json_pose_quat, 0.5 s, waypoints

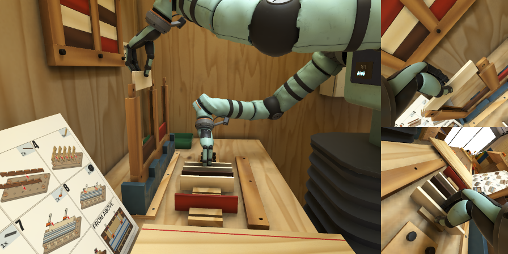R 462 -151 44, 0 0 -100, 0 100 0, 16, tips 13 25 105, 17 53 105, 4 53 105. L 633 -34 343, -2 -4 -100, -100 4 2, 3, tips 13 -32 105, 19 -49 106, 4 -48 104. Base. Camera 451 593 353, 9 -97 -24, -100 -9 -1
{"right": {"position": [0.462, -0.151, 0.044], "rotation": [0.000, 0.001, -1.000, 0.002], "gripper": 0.016, "thumb": [0.013, 0.025, 0.105], "index": [0.017, 0.053, 0.105], "middle": [0.004, 0.053, 0.105]}, "left": {"position": [0.633, -0.034, 0.343], "rotation": [0.022, 0.693, -0.721, 0.005], "gripper": 0.003, "thumb": [0.013, -0.032, 0.105], "index": [0.019, -0.049, 0.106], "middle": [0.004, -0.048, 0.104]}, "base": [0.000, 0.000, 0.000]}

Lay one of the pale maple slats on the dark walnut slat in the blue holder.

{"right": {"position": [0.462, -0.151, 0.045], "gripper": 0.015, "thumb": [0.012, 0.025, 0.105]}, "left": {"position": [0.633, -0.034, 0.251], "gripper": 0.000, "thumb": [0.012, -0.043, 0.101], "index": [0.018, -0.044, 0.104], "middle": [0.004, -0.043, 0.102]}}
